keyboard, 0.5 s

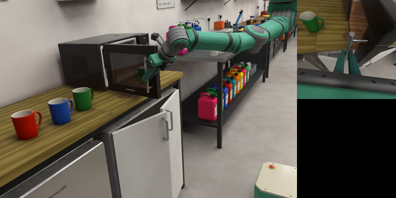R -35 313 1168, -50 68 54, 74 0 68, 12. Camera 1380, -3 33 94, 100 8 0

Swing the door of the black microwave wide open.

> a3 z24
